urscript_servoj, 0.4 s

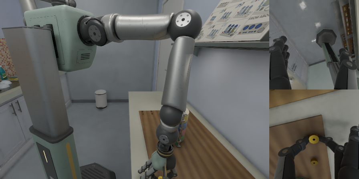R joints 16 95 -127 99 21 -3 -26, -48 -589 845, 1 0 -100, -37 93 0, 21, tips 0 -21 145, 23 91 139, 0 18 146, -23 87 141. L joints -8 140 22 112 -73 48 -136, 430 360 1371, 0 0 -100, 0 -100 0, 126, tips 0 76 145, 23 -74 147, 0 -74 147, -23 -74 147. Torso joints 904. Base. Camera -412 -632 1367, 85 40 -35, 44 -90 2
servoj([0.2817, 1.6582, -2.2224, 1.7230, 0.3749, -0.0600, -0.4569]) # right
rq_move(212) # right
set_thumb([0.000, -0.021, 0.145]) # right
set_index([0.023, 0.091, 0.139]) # right
set_middle([0.000, 0.018, 0.146]) # right
set_ring([-0.023, 0.087, 0.141]) # right
servoj([-0.1479, 2.4466, 0.3916, 1.9600, -1.2827, 0.8389, -2.3732]) # left
rq_move(0) # left
set_thumb([0.000, 0.076, 0.145]) # left
set_index([0.023, -0.074, 0.147]) # left
set_middle([0.000, -0.074, 0.147]) # left
set_ring([-0.023, -0.074, 0.147]) # left
set_torso([0.904])
set_base([0.000, 0.000, 0.0000])

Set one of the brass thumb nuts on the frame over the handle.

servoj([0.2125, 1.7545, -2.1072, 1.8059, 0.3212, -0.0450, -0.5337]) # right
rq_move(241) # right
set_thumb([0.000, -0.017, 0.144]) # right
set_index([0.023, 0.090, 0.139]) # right
set_middle([0.000, 0.013, 0.145]) # right
set_ring([-0.023, 0.094, 0.136]) # right
servoj([-0.1493, 2.4446, 0.3909, 1.9612, -1.2813, 0.8362, -2.3723]) # left
set_torso([0.905])
